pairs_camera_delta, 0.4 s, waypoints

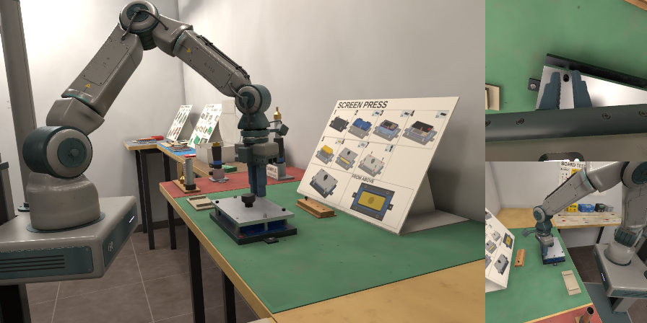R 38 73 961, 6 99 16, 65 8 -75, 15. Base. Camera 283, -6 -99 -16

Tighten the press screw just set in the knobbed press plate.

position x=+0 y=+1 z=-1 rotation rx=-2.8 ry=-48.5 rz=-7.7 grip=+7 | base forward=+0 left=+0 turn_left=+0.0
